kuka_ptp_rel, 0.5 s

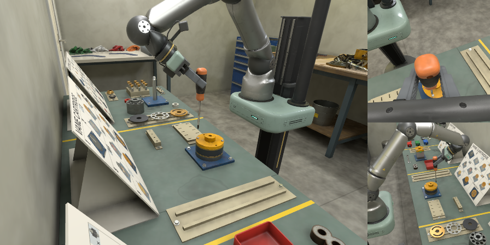R joints -18 39 -7 78 27 108 27, 465 193 265, -73 24 -64, 31 95 0, 33. Torso joints 515. Base. Camera 816 794 447, -40 -81 -42, -90 44 2

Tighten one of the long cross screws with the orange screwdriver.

PTP_REL {A1 -0.04, A2 1.02, A3 0.41, A4 -0.14, A5 -0.91, A6 -0.20, A7 -1.55}
GRIP(0.2)
